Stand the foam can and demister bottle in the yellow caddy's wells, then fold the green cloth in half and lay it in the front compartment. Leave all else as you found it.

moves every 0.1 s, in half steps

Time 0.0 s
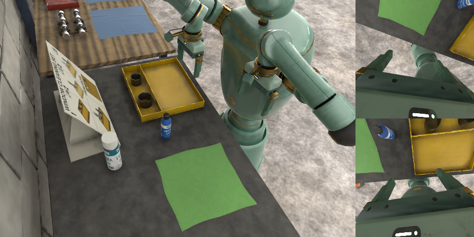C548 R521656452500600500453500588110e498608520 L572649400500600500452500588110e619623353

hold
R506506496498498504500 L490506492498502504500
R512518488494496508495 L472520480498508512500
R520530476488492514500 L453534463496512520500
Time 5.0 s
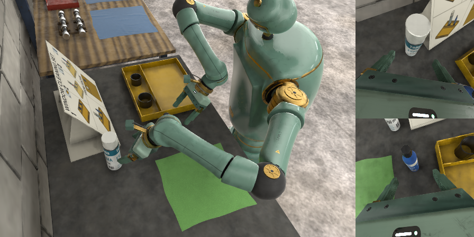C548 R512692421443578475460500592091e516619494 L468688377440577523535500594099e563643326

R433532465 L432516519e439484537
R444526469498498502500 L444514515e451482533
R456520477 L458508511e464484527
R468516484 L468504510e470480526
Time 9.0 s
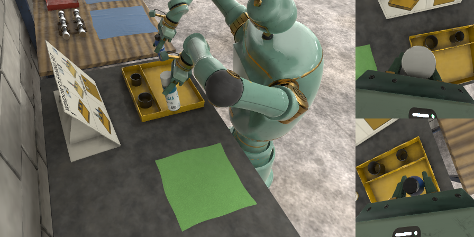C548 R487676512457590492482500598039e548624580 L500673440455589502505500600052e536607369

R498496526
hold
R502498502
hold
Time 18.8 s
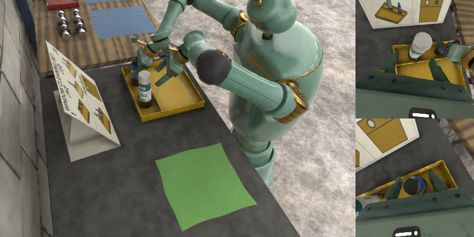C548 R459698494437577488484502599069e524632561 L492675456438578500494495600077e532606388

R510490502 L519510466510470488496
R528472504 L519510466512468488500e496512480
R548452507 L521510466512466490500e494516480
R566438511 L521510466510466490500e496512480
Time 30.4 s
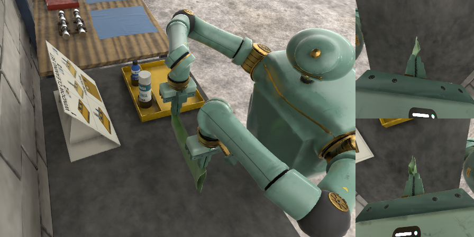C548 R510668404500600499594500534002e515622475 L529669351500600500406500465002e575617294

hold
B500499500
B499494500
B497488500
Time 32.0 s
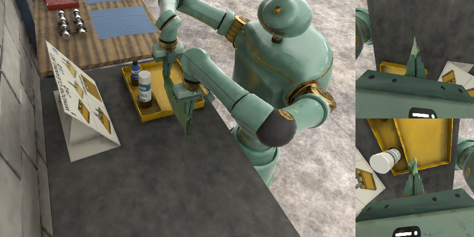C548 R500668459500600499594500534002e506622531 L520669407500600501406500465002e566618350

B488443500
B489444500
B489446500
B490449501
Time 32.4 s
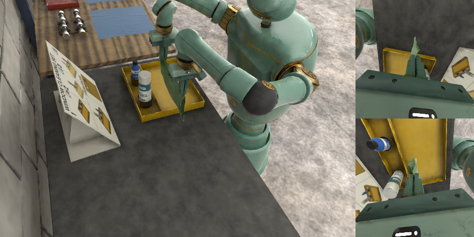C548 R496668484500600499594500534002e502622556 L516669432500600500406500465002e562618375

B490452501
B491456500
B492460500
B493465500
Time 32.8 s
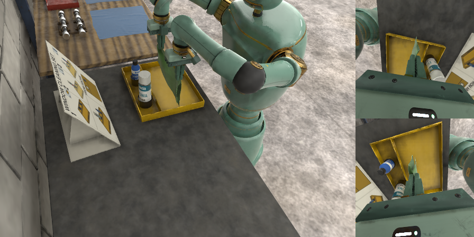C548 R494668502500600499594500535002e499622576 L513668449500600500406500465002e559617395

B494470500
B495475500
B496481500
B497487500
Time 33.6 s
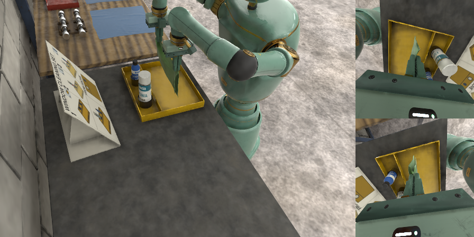C548 R491668517500600500594500535002e497622589 L511669464500600501406500465002e557618408

hold
hold
hold
R502498500500500500500 L502498500500500500500
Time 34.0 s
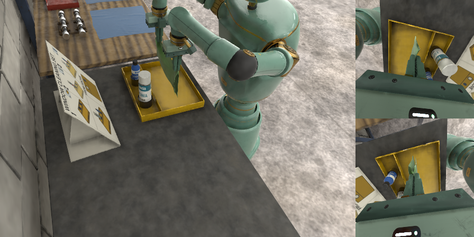C548 R491668517500600499594500535002e497622589 L511669464500600500406500465002e557618408

hold
hold
L500502498
hold
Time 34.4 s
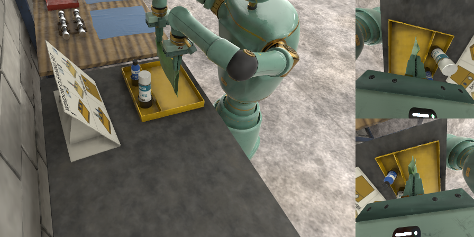C548 R491667517501600499594500535002e497622589 L511668464500600501406500465002e557617408

hold
hold
R482514492 L484514492
R462530483 L466530483
R448542477500498500500 L450542477500498500500
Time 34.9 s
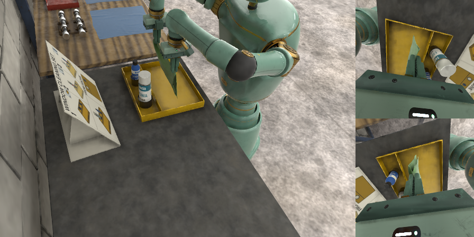C548 R488669516501600499594500535002e496623587 L509670463500600501406500465002e556619408

R444548475500496502500 L446548475498496500500
R468550486 L470552486
R502552500 L500554498
R528550510 L528552508
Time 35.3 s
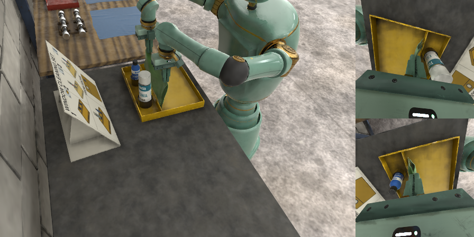C548 R480681512500600500593500536002e494629583 L501682460500600500407500463002e553625409

R542548517 L544550515
R548546519502500500500 L548550517
R550546521 L548550517
R548548519 L546550517
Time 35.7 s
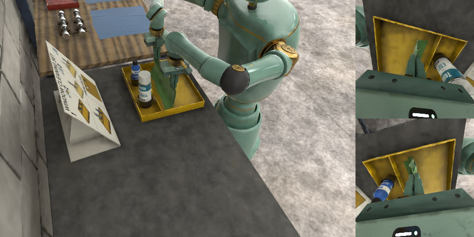C548 R490692516500600500593500537002e494635588 L511693464500600500407500463002e554631405

R546548519 L544548517
R544546519 L544548515
R542544517 L542548515
R540546515 L538548513
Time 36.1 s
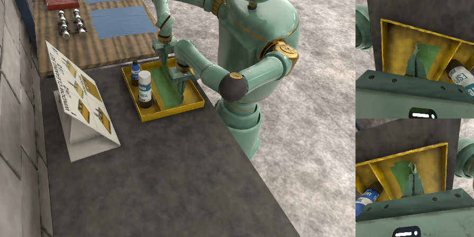C548 R498701519500600500593500537002e494641591 L519702467499600500407499463002e554637404

R538546515500500500500 L538548513
R534540513 L534542511
R530532512 L530534510
R526526510 L526528508
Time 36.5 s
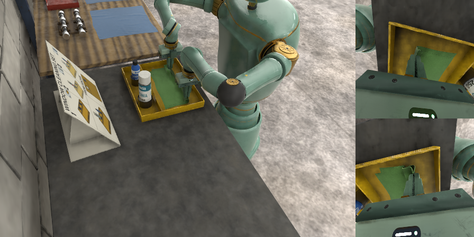C548 R506711522500600500593500537002e494646593 L527712470499600500407500463002e554643404

R520520508 L520522506
R512512506 L512512502
R508510504 L506506500
hold
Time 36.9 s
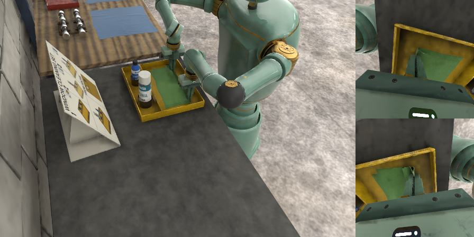C548 R508712523499600499593501537003e495647594 L529714471499600501407500463002e554645404

hold
R504506502502500498515 L502498498498500498515
R504502504 L502494498
R506486502 L504482502500500500500
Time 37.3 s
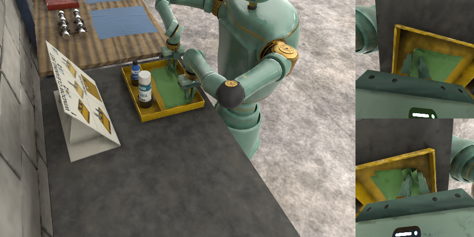C548 R508713524500600500593500537018e495647594 L529714471500600500407500463018e554644404

R510468502500500500506 L510470504500500500506
R510458502 L510460504
R506450502500500500515 L506450502500500500515
R498436506 L502436496
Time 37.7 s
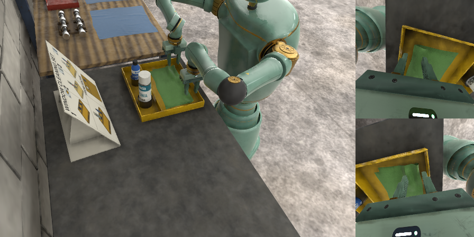C548 R510704524500600500593500536039e495643595 L531705471500600500407500463038e555639404

R490422512502500500519 L502422486500500500519
R480416516 L500416476
R474416520500500500516 L496416468500500500516
R474422522 L495422466
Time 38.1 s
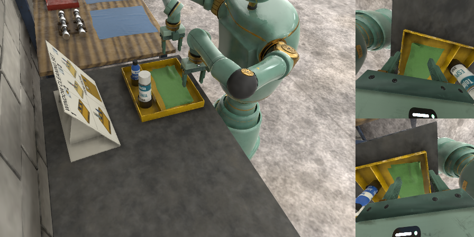C548 R506686527500600500593500537073e498633599 L530687466499600500407500463073e560628400

R476430520500500500506 L496430470500500498506
R480448514 L498446476
R486466510 L498464484
R494482506 L498482492
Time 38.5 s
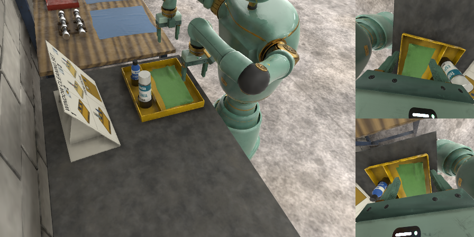C548 R501675531500600499593500537079e500627603 L529676461500600501407500463079e566622398

hold
hold
hold
hold
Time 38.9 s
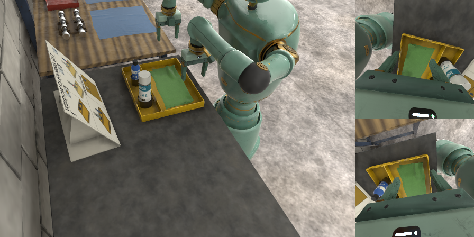C548 R501673531500600500593500537079e501627603 L529674460500600500407500463079e566621398

hold
hold
hold
hold
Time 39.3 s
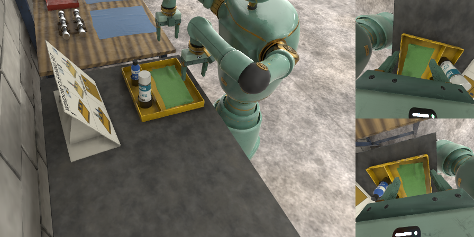C548 R501673531500600500593500537079e501627603 L529674460500600500407500463079e566621398

done
